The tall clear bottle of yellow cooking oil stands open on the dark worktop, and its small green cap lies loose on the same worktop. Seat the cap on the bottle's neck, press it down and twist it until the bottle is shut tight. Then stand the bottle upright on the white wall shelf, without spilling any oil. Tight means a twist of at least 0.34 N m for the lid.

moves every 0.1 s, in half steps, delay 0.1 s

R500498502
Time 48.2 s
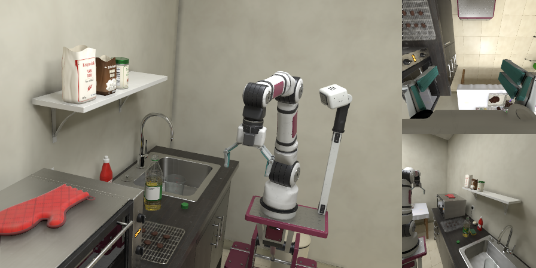C517 R546619536500600500595500470120e588565612

R496506516
R489518537500498500493
R480532560500496500500
R473542577500496500495
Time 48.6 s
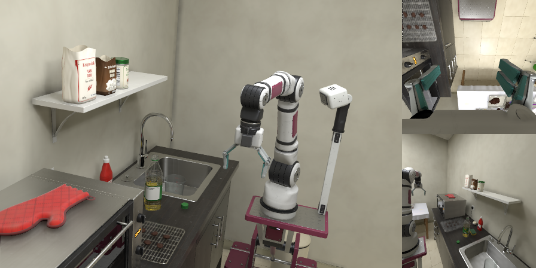C517 R543624544500600500596500472113e590564617

R472548587500494500500
R474548589500494500496
R471550591500496500500
R469550591500496500495
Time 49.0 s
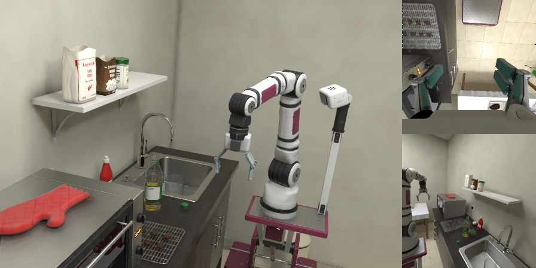C517 R537635563500600500597500475104e595561627

R472550589500494500500
R471550591500494502496
R472550589502494502500
R471550591502494500496
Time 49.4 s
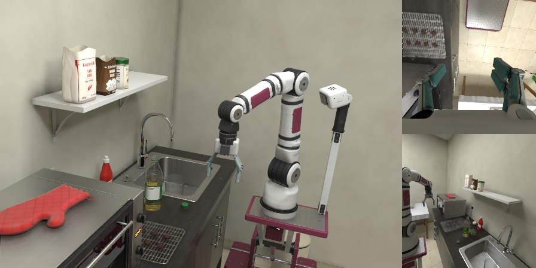C517 R531647582500600500598500480095e598561633

R472550589500496500500
R470550589500496500495
R470550589502494500500
R472548587502494502496
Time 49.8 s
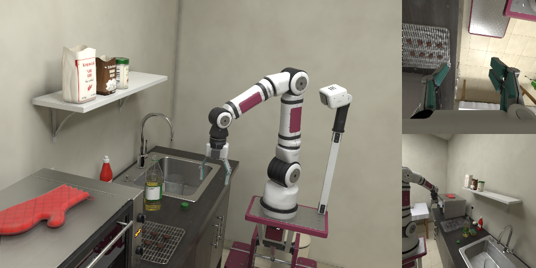C517 R524659602501600500599499484086e596561634

R472550587500496502500
R472552589500496500495
R472552589502494500500
R472552587502494502497
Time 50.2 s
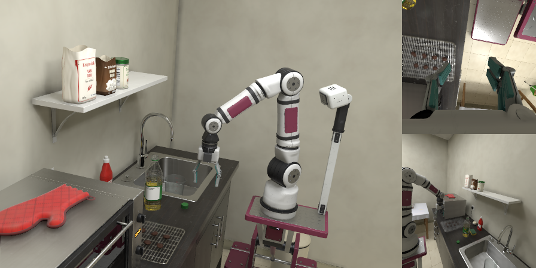C517 R518671622501600499599499488077e590562633

R472554585502496502500
R472556587502496500500
R472556585502496500500
R472556585502496502496
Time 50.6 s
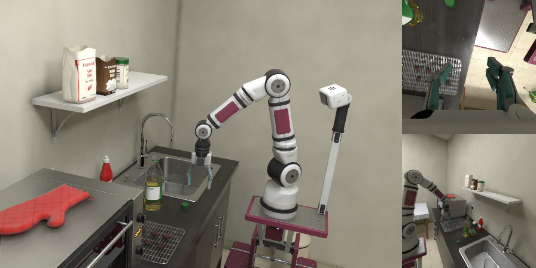C517 R511684640501600500600499491074e576565631

R472560585
R472562583500498500500
R473562579500496500500
R473562581502496502496
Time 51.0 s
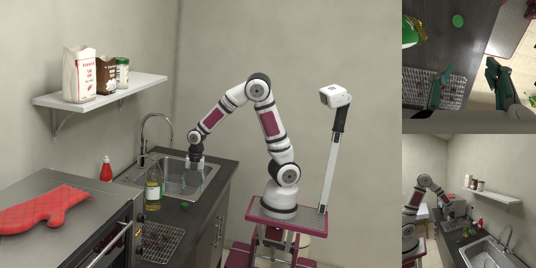C517 R505698659501600500600499494070e558572635

R473562581502498502500
R475560579500498502500
R479552566
R485536548500498502500
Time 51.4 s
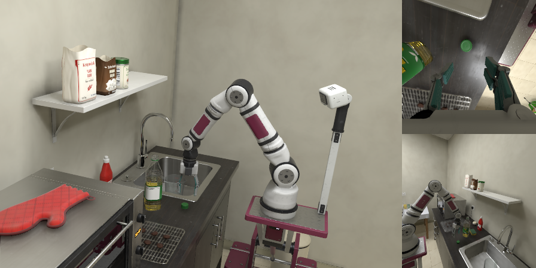C517 R500712676500600500600500496066e544581645

R492520525
R497506510502500500500
hold
hold
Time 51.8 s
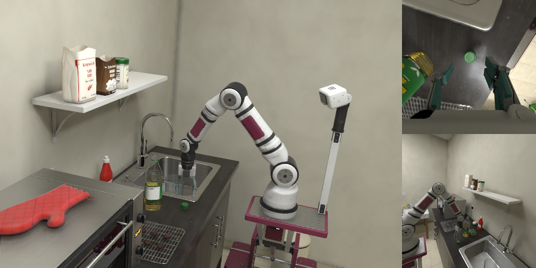C517 R498715679500600500600500497066e541584648

hold
hold
R502496500
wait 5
R502496500
hold
R502496500
hold
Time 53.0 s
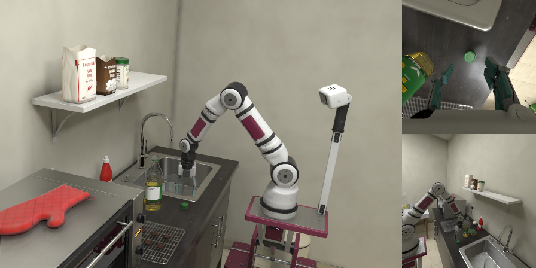C517 R499714679500600500600500496066e542583648

hold
R502514500500500500495
R504532503500500500491
R506542503
R504542503500500502496
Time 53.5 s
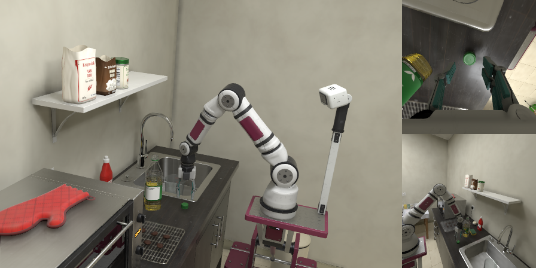C517 R499721680500600500600500496057e538587650

R504540501
R502534500500500500497
R502528500
R502524500
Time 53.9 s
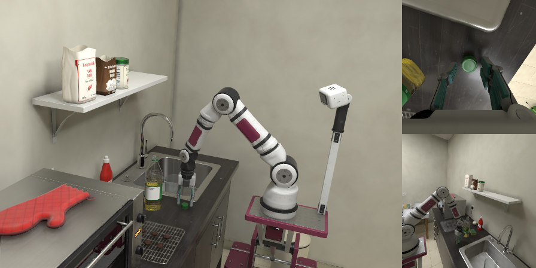C517 R499729680500600500600500496050e534592653

R502512500
hold
hold
R502498498500500500460
R502498498500500500460
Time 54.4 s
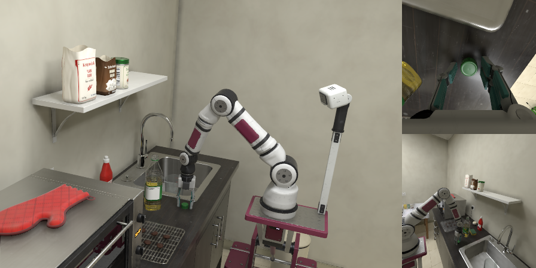C517 R499731680500600500600500496050e533593654

R502498500500500502460
R502496500500500502465
hold
R500498500
